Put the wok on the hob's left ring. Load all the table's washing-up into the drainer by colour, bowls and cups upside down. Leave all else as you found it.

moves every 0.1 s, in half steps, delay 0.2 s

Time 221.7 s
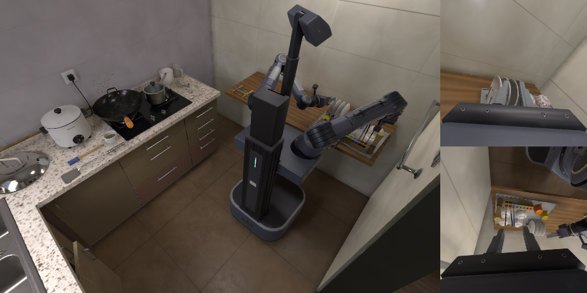C546 R679689467527584548413500549040e592655412 L672719567590517540543464418022e591680610

L455498605481474505500
L442500599481474505500
L429500594482472506500
L420502584482472506500
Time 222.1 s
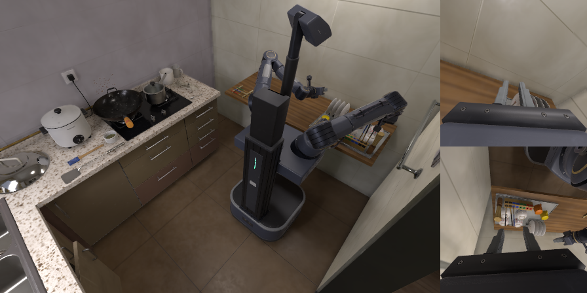C546 R679689467527584548413500549040e592655412 L665719592579527555561455434022e572677617

L414502577481474505500
L408504570476476505500
L405506562474478506500
L401506556473478508500
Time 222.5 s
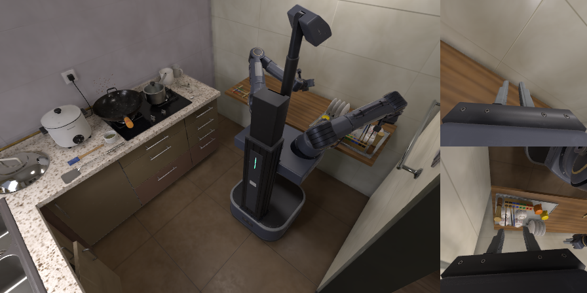C546 R679689467527584548413500549040e592655412 L648720611566539565574450455022e550672617

L396506552471478507500
L396506548471478507500e396464437
L395506545473478508500e406470433
L392508542472478510500e417472429
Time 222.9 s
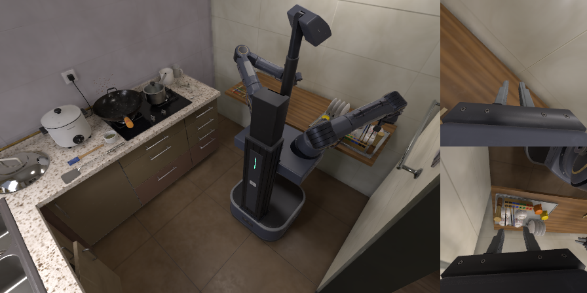C546 R679689467527584548413500549040e592655412 L627721624553555565582447478022e526664608

L391508537473478508500e428476427
L390508535473478508500e435486432
L390508535471478507500e442500441
L391508533471478507500e450510453
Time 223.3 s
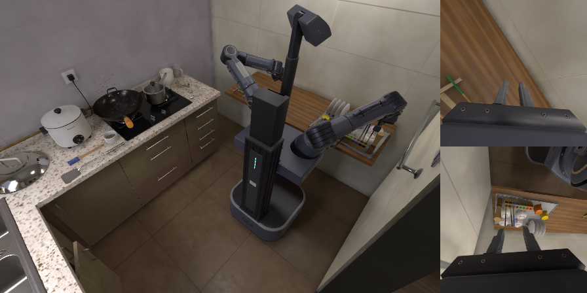C546 R679689467527584547413500549040e592655412 L604723633539571559587451503022e507658593

L392508531473478508500e457516463
L389510532472476510500e463518469
L394514532473478508500
L395516530471478507500
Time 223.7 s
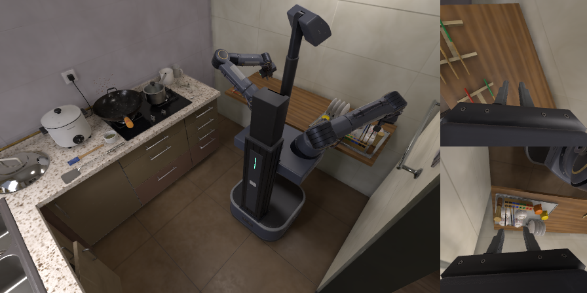C546 R679689467527584547413500549040e592655412 L580724640525584547587459527022e495660582

L393520529470478509500
L393524529472478510500
L397530529473478508500e492522510
L400540528473478508500e493530521
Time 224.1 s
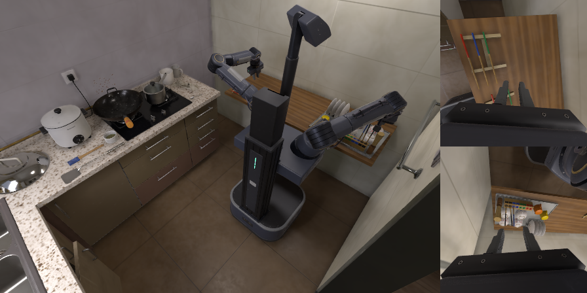C546 R679689467527584547413500549040e592655412 L557728647513594531583472549022e490664579

L408550525473478508500e499532528
L430560518475480509500e503534534
L450568512479484509500e506538537
L472564506487488505500e504534528
